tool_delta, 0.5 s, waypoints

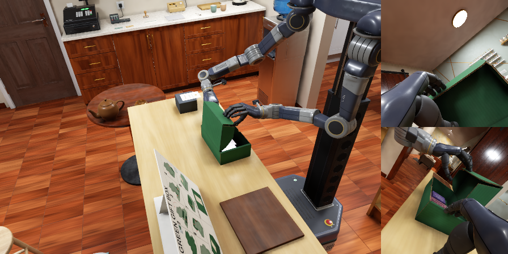R 76 851 1229, 6 91 -40, 16 -41 -90, 96, tips 15 -12 123, 21 100 126, 4 106 125, -12 107 122, -28 104 102. L 127 739 1035, -85 42 -31, 40 91 15, 71, tips 15 -4 124, 21 -89 126, 4 -90 125, -12 -88 122, -28 -92 108. Base. Camera 914, -4 60 80, 100 7 0

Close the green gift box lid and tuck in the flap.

R501495508505501500489t500500500i500494501m501489502r500500500l500500500 L500504505482500500497t500500500i500505500m500503501r500499500l500500501 B500500500
